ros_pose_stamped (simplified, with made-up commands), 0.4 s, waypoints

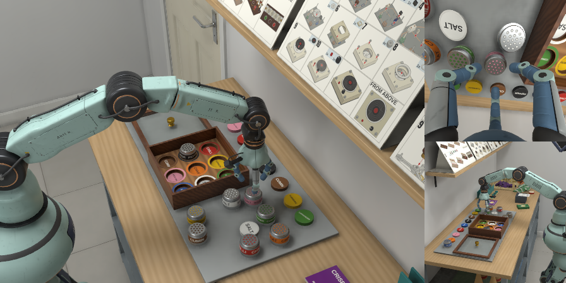R 645 -159 961, -1 2 -100, 33 94 1, 57, tips 0 -36 147, 32 19 146, -31 18 146. Base. Camera 123 -1206 2052, 28 73 -62, 92 -39 -5
pose: {position: {x: 0.6453, y: -0.1592, z: 0.9612}, orientation: {x: -0.170, y: -0.985, z: -0.008, w: 0.005}}
gripper: {position: 0.0566}
thumb: {thumb_x: 0.0000, thumb_y: -0.0361, thumb_z: 0.1467}
index: {index_x: 0.0318, index_y: 0.0185, index_z: 0.1462}
middle: {middle_x: -0.0311, middle_y: 0.0182, middle_z: 0.1463}
base: {forward: 0.0000, left: 0.0000, turn_left: 0.000}

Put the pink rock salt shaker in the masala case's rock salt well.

pose: {position: {x: 0.6453, y: -0.1571, z: 0.9259}, orientation: {x: -0.170, y: -0.986, z: -0.005, w: 0.002}}
gripper: {position: 0.0568}
thumb: {thumb_x: 0.0000, thumb_y: -0.0356, thumb_z: 0.1467}
index: {index_x: 0.0314, index_y: 0.0183, index_z: 0.1461}
middle: {middle_x: -0.0309, middle_y: 0.0179, middle_z: 0.1462}
base: {forward: 0.0000, left: -0.0002, turn_left: 0.000}
